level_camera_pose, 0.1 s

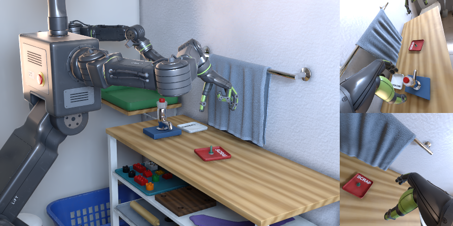R 158 459 1668, -1 100 1, 96 1 29, 93, tips 15 -7 124, 24 101 125, 7 101 126, -10 40 66, -22 39 60. L -48 463 2056, 1 100 2, -94 0 35, 70, tips 15 -4 125, 23 -89 125, 6 -89 125, -10 -40 66, -22 -40 59. Base. Camera 681, 0 28 96, 100 0 0
R540615667499600501596501529093t500500500i500500500m500500500r500500500l500500500 L488616764501600502406500535070t500500500i500500500m500500500r500500500l500500500 B500500500

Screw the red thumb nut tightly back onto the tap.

R539615667499600500596501529092r500500499 L480610768500600501406500534070m500499500
